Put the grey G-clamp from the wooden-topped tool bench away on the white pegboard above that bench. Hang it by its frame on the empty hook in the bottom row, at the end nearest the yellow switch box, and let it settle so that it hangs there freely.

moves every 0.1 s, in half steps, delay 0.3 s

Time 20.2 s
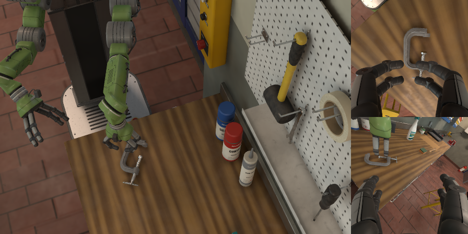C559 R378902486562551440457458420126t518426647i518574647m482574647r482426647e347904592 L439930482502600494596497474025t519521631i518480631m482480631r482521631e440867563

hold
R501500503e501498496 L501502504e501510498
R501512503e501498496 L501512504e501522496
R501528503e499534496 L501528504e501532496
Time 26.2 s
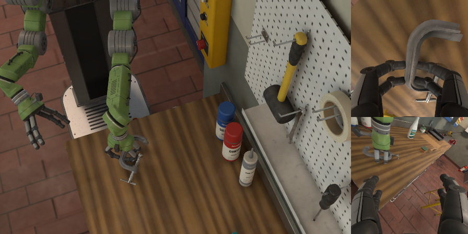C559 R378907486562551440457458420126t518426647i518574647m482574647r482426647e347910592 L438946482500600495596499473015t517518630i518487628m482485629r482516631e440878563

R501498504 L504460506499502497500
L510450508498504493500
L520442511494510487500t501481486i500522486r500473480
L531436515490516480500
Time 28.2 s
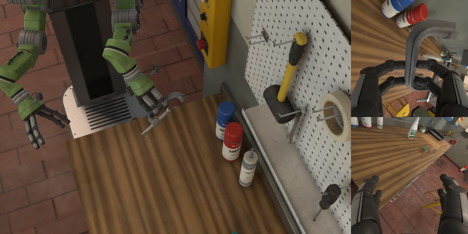C559 R378907486562551440457458420126t518426647i518574647m482574647r482426647e347910592 L477878491555569453535430438015t520517629i518487629m482485629r482516631e442875587

L558412517509504461500
L558412517507504460500t499483488i500524485
L558412515509502461500
L558414515510498463500
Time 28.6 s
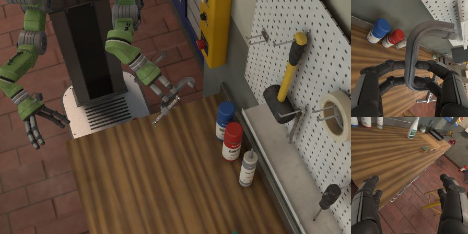C559 R378907486562551440457458420126t518426647i518574647m482574647r482426647e347910592 L490860493570556455512429431015t519517630i518486630m482485629r482516631e444869586

L558416515514496465500
L557418513520496467500
L555420512522494467500
L554420514522492467500
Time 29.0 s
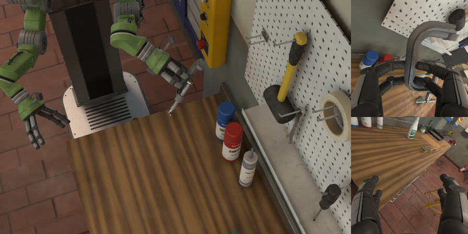C559 R378907486562551440457458420126t518426647i518574647m482574647r482426647e347910592 L503842496583538459493434425015t517517629i518487630m482485629r482515631e446864584

L552424513523490470500e519474468
L552426515526490473500
Re501502496 L549430512527490475500e520464471
L545432511527490477500
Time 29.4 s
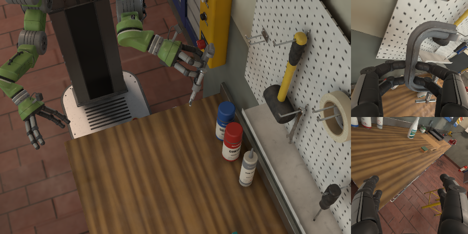C559 R378907486562551440457458420126t518426647i518574647m482574647r482426647e347910592 L515825498592524470484452414015t517517629i518487630m482484629r482515631e450856579

L540438511525490481500
Re499502496 L536446512524490485500e520476471
L530454510522492486500
L525462508518494489500
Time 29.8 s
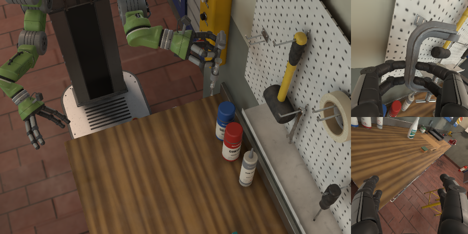C559 R378907486562551440457458420126t518426647i518574647m482574647r482426647e347910592 L526811499597513481485473405015t517517629i518487630m482484629r482515631e454847574

L518468508513494492500
Re501502496 L514474509508496494500e510484491
L508484507506498496500e508496490
Re499502496 L504488506503498497500i499524484m499526485r499474479e505500491
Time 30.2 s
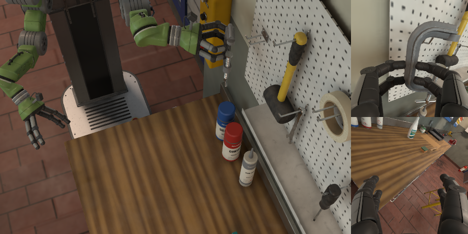C559 R378907486562551440457458420126t518426647i518574647m482574647r482426647e347910592 L532803500599507488489489401015t517517629i518487630m482484630r482515631e457842571

Le503500492
hold
hold
hold
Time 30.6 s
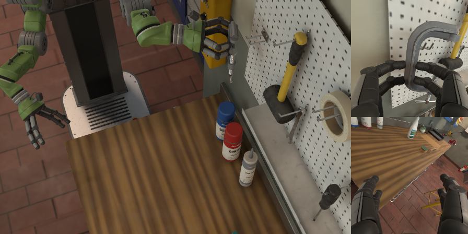C559 R378907486562551440457458420126t518426647i518574647m482574647r482426647e347911592 L533801501599505490491493401015t517517629i518487630m482484630r482515631e458842569

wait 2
L496500505499500502500
Li499524484m499526485r499474479
Li499524484m499526485r499474479
Li499524484m499526485r499474479
Li499524483m499526485r499474478
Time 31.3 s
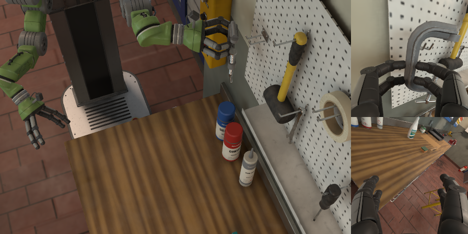C559 R378907486562551440457458420126t518426647i518574647m482574647r482426647e347911592 L533802501599506490491493401015t517517629i518487630m482484630r482515631e457842569

Li499524483m499526485r499474478
L502496501498496499500i499524483m499526485r499474478
L508498496496492499500i498524483m498526485r499474478
L518498489494486498500i498524483m498526485r499474478
L528500486494482498500i498524483m498526485r499474478
L532496498497486497500i498524483m498526485r498474479
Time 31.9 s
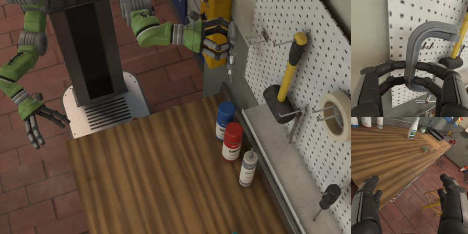C559 R378907486562551440457458420126t518426647i518574647m482574647r482426647e347910592 L533801500600506492493492401015t517517629i518487630m482484629r482515630e458840568

L534498511498494499500t502483489i498524483m498526485r498474478
Re499502496 L536496518i498524483m498526485r498474478e524520491
L533496520t501483490i498524484m498526486r498474479
L527504515t499483491i498524484m498526485r498474479
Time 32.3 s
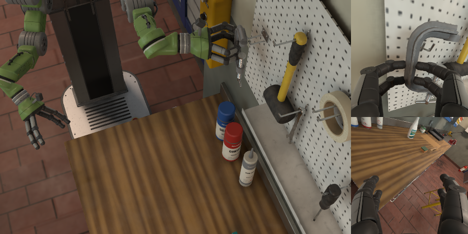C559 R378907485562551440457458420126t518426647i518574647m482574647r482426647e347911592 L540802498600504503503490401015t517517629i518487630m482484629r482515630e461832565

L518510510t498483492i498524484m498526485r498473478
L507516504i498524483m498526485r498473478
L501518503t499483489i498524483m498526485r499474478
L499518504i498524483m498526485r499474479
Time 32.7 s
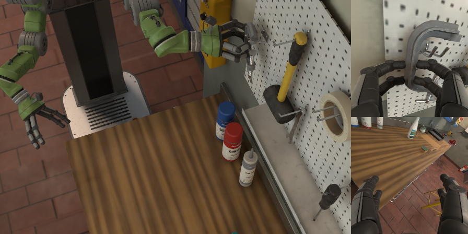C559 R378907486562551440457458420126t518426647i518574647m482574647r482426647e347911592 L547803500600504503503490401015t520517629i518487630m482484630r482516630e465837565

L499516504i498524483m498526485r499474479
L499508504i498524483m498526485r498474479
L498504506i498524483m498526485r498474479
Li498524483m498526485r498474479
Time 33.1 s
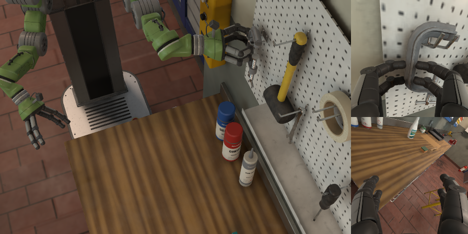C559 R378907486562551440457458420126t518426647i518574647m482574647r482426647e347911592 L548807500600504503503490401015t518517630i518487630m482484630r482515630e465841564

L497500503i498524483m498526485r498474479
Li498524483m498526485r498474479
Li498524483m498526486r498474479
L499500504500500500500t500487492i499519488m499520490r499479485
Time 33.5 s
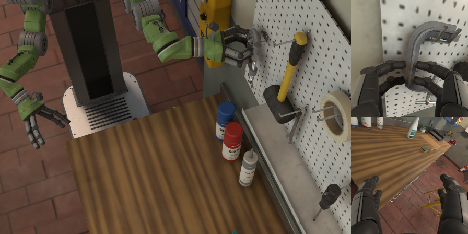C559 R378907486562551440457458420126t518426647i518574647m482574647r482426647e347911592 L548808500600504503503490401015t518517629i518487630m482484630r482515630e465842564

Lt500495498i499508497m499508498r499492496
Lt500501500i500501500m500501500r500500501
Lt500501500i500499500m500499500r500501500
Lt500502499i500499499m500499499r500502499
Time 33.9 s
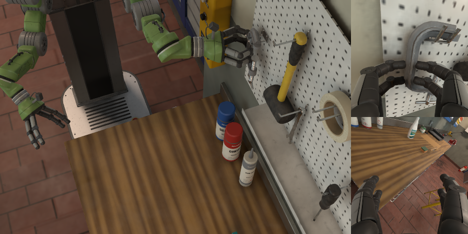C559 R378907486562551440457458420126t518426647i518574647m482574647r482426647e347911592 L548808500600504503503490401015t518517629i518486630m482484630r482515631e465842564

Lt500502499i500499499m500499499r500502499
Lt500504500i500495499m500496499r500505499
Li500493499m500495500
L499500504t500501501m500495500
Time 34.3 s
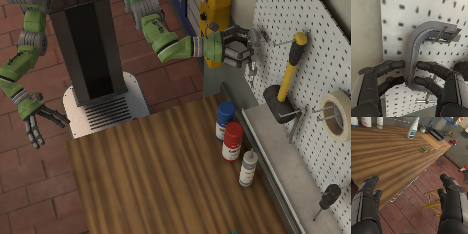C559 R378907486562551440457458420126t518426647i518574647m482574647r482426647e347911592 L548808500600504503503490401021t518520629i518484631m482482630r482518631e465842564

Li500497500
Lm500498500
L492498504m500500501
L484498505t500502500i500498500m500499500r500502500
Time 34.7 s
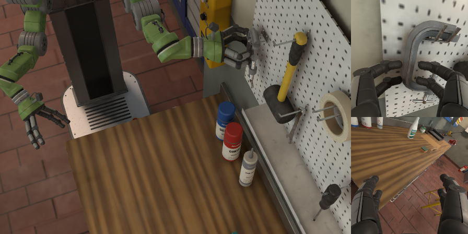C559 R378907486562551440457458420126t518426647i518574647m482574647r482426647e347911592 L547809500600504503503490401029t518523630i518478630m482477630r482522630e465842564

L467500504m500499500
L452498505500502500500t500503500i500497500m500498500r500503500
Re502494501 L433496511501510498500t500504500i500496500m500497500r500504500
L416494523500520500500t500502500i500498500m500498500r500503500
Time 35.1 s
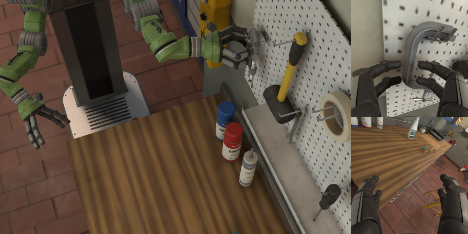C559 R378907486562551440457458420126t518426647i518574647m482574647r482426647e347911592 L544809500600504503503490401031t518524630i518476630m482476630r482523630e463843564

L409494531500528500500t500505500i500495500m500495500r500505500
L413492534500528500500t500501500i500498500m500498500r500502500
L434496526500522500500t500504500i500496500m500496500r500504500
L460496518500514500500
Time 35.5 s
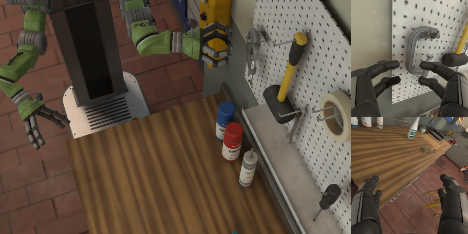C559 R378907486562551440457458420126t518426647i518574647m482574647r482426647e347910592 L528808503599504489489490401038t518527630i518473630m482473630r482527630e455857567

L482498509500506500500
hold
hold
hold
